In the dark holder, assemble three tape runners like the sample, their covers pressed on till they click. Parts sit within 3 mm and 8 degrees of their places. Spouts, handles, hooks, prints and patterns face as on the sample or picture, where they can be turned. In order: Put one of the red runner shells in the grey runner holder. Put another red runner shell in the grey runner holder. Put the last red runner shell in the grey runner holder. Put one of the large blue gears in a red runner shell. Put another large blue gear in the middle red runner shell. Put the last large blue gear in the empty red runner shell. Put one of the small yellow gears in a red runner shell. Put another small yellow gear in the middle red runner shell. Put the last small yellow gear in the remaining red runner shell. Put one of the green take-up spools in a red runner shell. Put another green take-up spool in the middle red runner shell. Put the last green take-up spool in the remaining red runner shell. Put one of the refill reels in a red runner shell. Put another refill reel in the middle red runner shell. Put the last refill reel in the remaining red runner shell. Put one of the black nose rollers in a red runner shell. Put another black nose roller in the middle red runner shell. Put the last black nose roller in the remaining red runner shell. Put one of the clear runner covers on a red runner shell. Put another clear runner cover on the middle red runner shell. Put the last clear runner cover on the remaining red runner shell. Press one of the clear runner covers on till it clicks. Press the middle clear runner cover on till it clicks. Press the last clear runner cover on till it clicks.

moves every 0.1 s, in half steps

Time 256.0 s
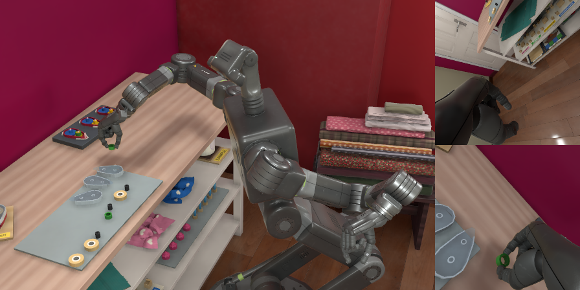C531 R401763698500600500401500513009t515529624i516562625m507544566r490541559l479540554e465719763 L589757537496591459600500491012t515473624i516435626m507456574r490460566l479461559e605761607

R453500600500504500500
R454500599500504500500
R453500600501504501500
R453498600501504501500
R453500600500504500500
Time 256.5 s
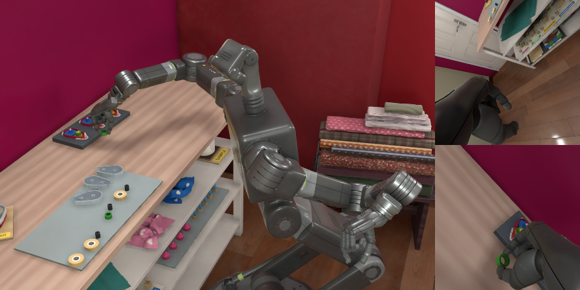C531 R389763724500600500401500516009t515529624i516562625m507544566r490541559l479540554e475721770 L589757537496591459600500491012t515473624i516435626m507456574r490460566l479461559e605761607

R453500597500504500500
R453500597501504501500
R454500596501504501500e501496501
R456504597500504500500e500494500
R461506583499504501500
